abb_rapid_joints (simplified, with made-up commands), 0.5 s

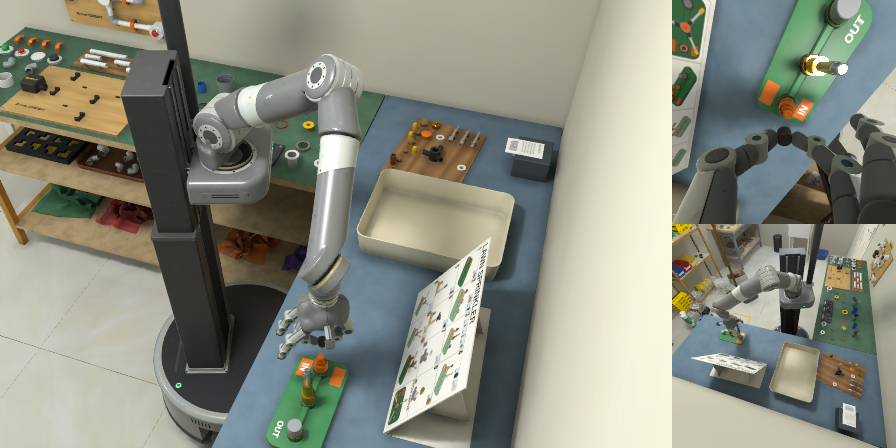R joints 25 52 -53 100 27 72 57, 307 -468 134, -3 11 -99, -99 -10 2, 15, tips 0 -20 175, 30 95 176, 0 19 178, -30 95 177. Torso joints 829. Base. Camera 337 -1371 1413, 0 70 -71, 100 -1 0
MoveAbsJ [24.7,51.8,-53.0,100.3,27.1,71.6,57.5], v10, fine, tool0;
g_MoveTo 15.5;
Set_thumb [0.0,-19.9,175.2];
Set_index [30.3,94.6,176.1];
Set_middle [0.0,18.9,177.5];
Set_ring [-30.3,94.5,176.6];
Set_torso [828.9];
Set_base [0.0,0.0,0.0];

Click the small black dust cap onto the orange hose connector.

MoveAbsJ [27.1,54.0,-51.5,98.4,28.7,70.2,55.8], v50, fine, tool0;
g_MoveTo 0.7;
Set_thumb [0.0,-7.2,170.3];
Set_index [30.3,94.2,176.3];
Set_middle [0.0,-2.1,168.5];
Set_ring [-30.3,94.5,176.7];
